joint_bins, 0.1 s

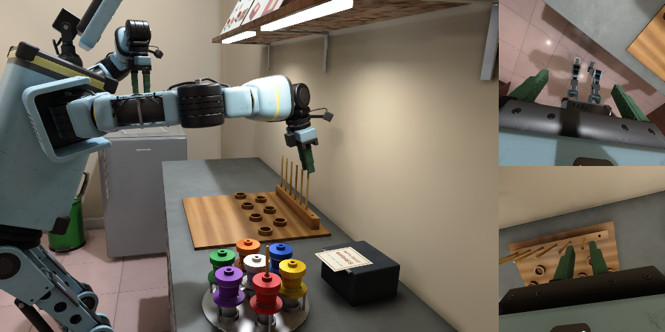R joints 126 56 -103 71 -91 78 -145, 618 -486 177, 25 -9 -96, -34 -94 0, 26. L joints 132 30 -65 113 120 -113 93, 348 115 364, 0 0 -100, 0 -100 0, 110. Torso joints 436. Base. Camera -129 -1251 456, 56 79 -26, 82 -57 1

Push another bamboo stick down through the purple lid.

123 129 127 129 126 123 129 60 128 128 128 128 128 128 128 255 128 128 128 128
